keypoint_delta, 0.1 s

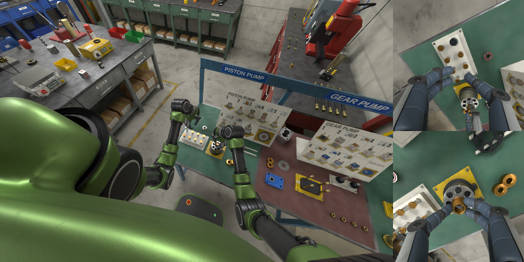R 138 774 390, 0 100 0, 66 0 -75, 19, tips 0 -18 145, 12 18 146, -12 17 147. L -22 711 494, 0 100 0, 80 0 60, 20, tips 0 19 145, 12 -18 146, -12 -18 146. Base. Camera 1700, 0 85 53, 100 0 0

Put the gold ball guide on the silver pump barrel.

R499513500509500487490499509t500511497i500490497m500490497 L500500500504500503496500497t500500499i500499500m500499500 B500500500
